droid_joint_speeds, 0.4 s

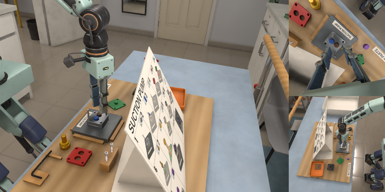R joints 6 21 9 109 -3 51 -51, 481 9 106, 0 1 -100, -82 57 1, 36. Torso joints 279. Base. Camera 778 -587 569, -20 82 -54, 96 27 6

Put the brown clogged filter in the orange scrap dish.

[-0.01, 0.09, -0.01, 0.05, -0.02, -0.14, 0.02, 0.81, 0.000, 0.000, 0.000, 0.000]
